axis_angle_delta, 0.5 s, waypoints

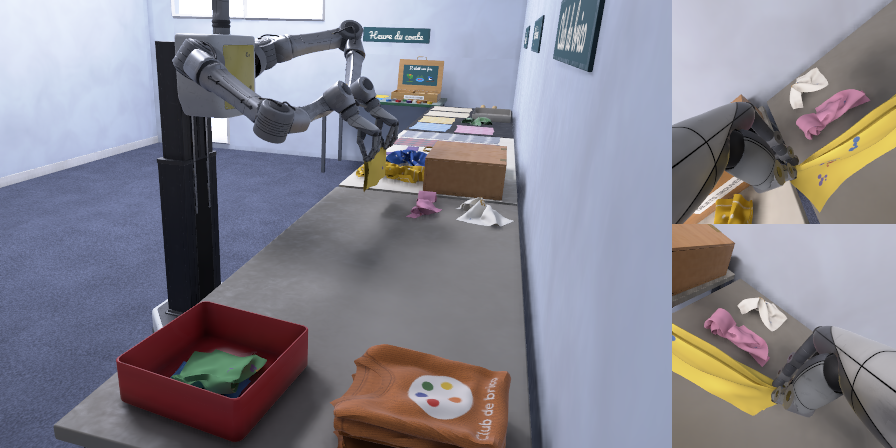R 620 -1 198, 1 0 -100, 100 1 1, 0, tips 17 41 134, 22 55 135, 3 51 135, -12 50 131. L 619 233 197, 2 0 -100, -100 0 -2, 0, tips 17 -40 134, 26 -51 135, 6 -51 135, -12 -52 131. Base. Camera 1127 -1768 586, -31 89 -33, 94 34 3

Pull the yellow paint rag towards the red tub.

right position: 0.0 -0.1 0.0; thumb: 0.4 3.2 -1.5; index: -0.2 -1.8 -0.8; middle: 0.3 -0.8 -0.5; ring: 0.0 0.2 0.1
left position: 0.0 -0.1 0.0; rotation: 0.98 0.05 0.20 0.1; thumb: 0.4 -3.4 -1.6; index: -0.7 1.8 -0.9; middle: -0.1 0.8 -0.4; ring: 0.0 0.0 0.0
base: 0.0 -4.1 0.1
